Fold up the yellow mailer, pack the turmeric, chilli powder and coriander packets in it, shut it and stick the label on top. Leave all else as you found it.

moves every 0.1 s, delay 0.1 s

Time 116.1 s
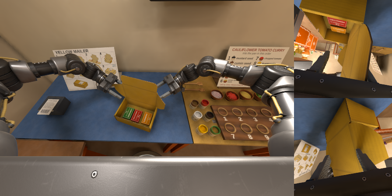C554 R513614336418550473532500405068e617563312 L466614337581550469536500593068e375554306 E500554

R527501491500519500500 L503500520500497500460
R526501489500520500500 L502499507500499500460
R519500485500522500500 L500499500500500500460
R512499482500523500500 L499500499501500500464
R507500487500515500500 L499500500
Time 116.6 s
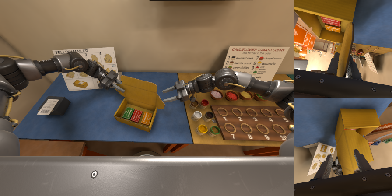C554 R524614330414551503497500400056e635567296 L467614344582550471534500594014e378554308 E500554

R503500495500506501500
hold
hold
hold
R499500499
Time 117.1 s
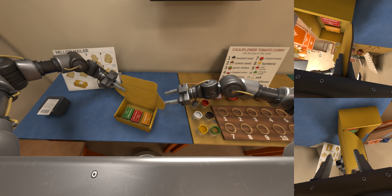C554 R526614328414550511487500401056e640569289 L467614343582550471533500594002e378554308 E500554

R493500494
R485500490500499500500
R479500491500495500500
R477500493500491500500
R477500498500490500500
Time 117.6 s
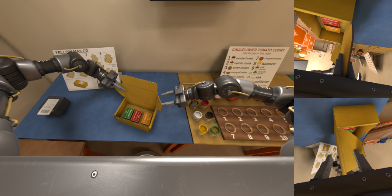C554 R518614324413550505494500400056e635570294 L467614343582550471533500594002e378554308 E500554

R478500501500492500500e480498522
R480500503
R482500504500500500500
R483500505500508500500
R484499505500514500500
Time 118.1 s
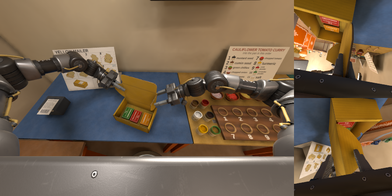C554 R509614325413550500500500400056e628570302 L467614343581550471534500594002e378554308 E500554

R490499502500512500500
hold
hold
hold
R496500502500510500460
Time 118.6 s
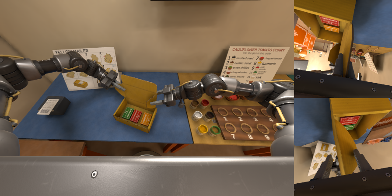C554 R506614326414550511488500401056e626573303 L467614343581550471534500594002e378554308 E500554

R493500504500519500460
R493500506500520500460
R497499507501516500461
R499499505500509500500
R499500502500504500500
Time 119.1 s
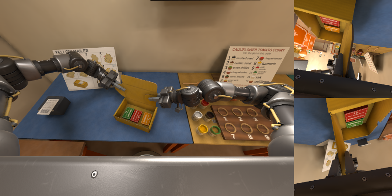C554 R504614328420550532463500407009e624577303 L467614343582550471534499594002e378554308 E500554

R500500503 L500500499499499500500
hold
hold
L501500499
hold
hold
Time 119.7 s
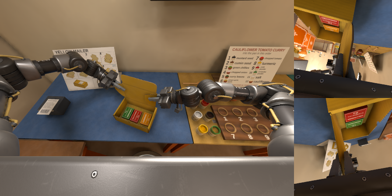C554 R504614328420550532463500407008e623577303 L467614344582550471533499594002e378554308 E500554

hold
R500500509501497500500 L497500497500494500500
R499500516501490500500 L494500495500487500500
R497500521501486500500 L491500493499482500500
R495500522500485500500e490487512 L490501491499481499500
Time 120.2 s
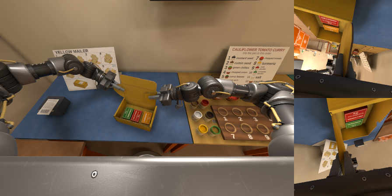C554 R503614332416550522475500403008e623575304 L465614343584550481522500598003e373555304 E500554

R495500521500486500500 L492501491500482499500
R496500518501488500500 L495500492500485499500
R497500511501494500500 L498500494499491499500
hold
L501500498
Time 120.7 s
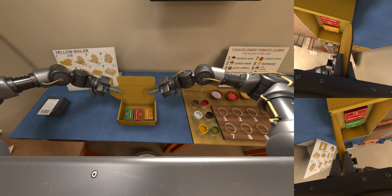C554 R502614339414550500500500400008e618570310 L462614340586550503497499600002e362560291 E500554

hold
hold
L501500498500500499540
L501500498500500499540
L501500498499500499540
L501500499499500500540
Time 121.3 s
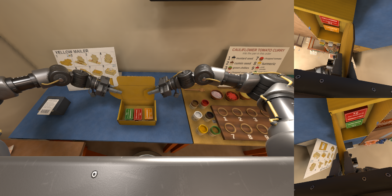C554 R501614339414550502498501400008e618570310 L462614339587550502498500600021e361560291 E500554

L500500500500499500535
hold
hold
hold
L490500501500502500500
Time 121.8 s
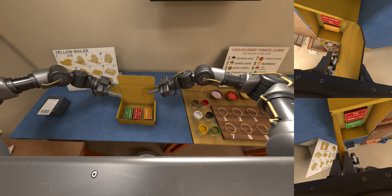C554 R501614339414550503497501400008e618571310 L462614340587550503497500600056e361560290 E500554

L470500503500504500500
L452500506e488487487
L441500507500502500500e486488483
L451500515e494492494
L475501531e510497514
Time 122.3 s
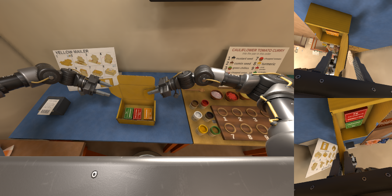C554 R502614339414550503497501400008e618570310 L442614342587550499501499600056e357556285 E500554

L502500534
L523500520
L527500502
L516499490500503500500
L513499484500506499500
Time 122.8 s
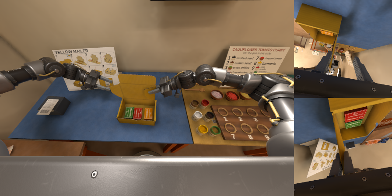C554 R503614340414550504496500400008e619570309 L444614351586550498502500600056e362556292 E500554

L510501483500508500500
L510501483500511500500
L513499482500512500500
L516499483500512500500
L519500485500512500500
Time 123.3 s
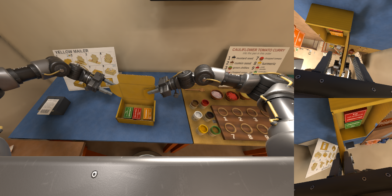C554 R501614339414550503497501400008e618570310 L450614342585550483520500598056e364555295 E500554

L521500488500511500500
L521500491500509500500
L520500494500507500500
L518500498
L517500499499497500500e503502503
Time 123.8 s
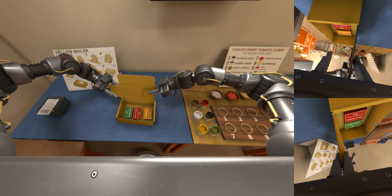C554 R501614339414550503497501400008e618570310 L461614338581550470535499594056e371554303 E500554

L517500498500489500500
L514499497500487500500
L510499497
hold
hold
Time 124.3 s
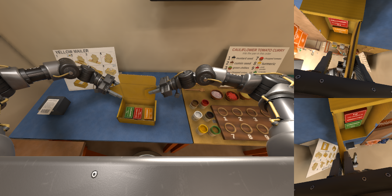C554 R503614340414551504496501400008e619570309 L465614337584550481522500598056e369557300 E500554

hold
L486500507500498500500
L467500515500496500500
L453501517500495500500
L451500515500495500500
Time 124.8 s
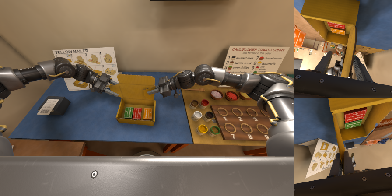C554 R501614339414550503497501400008e617570310 L457614341585550484518500598056e366556297 E500554

L450500512500494500500
L453499511500494500500
L472500517
L492500527
L504501533500500500500
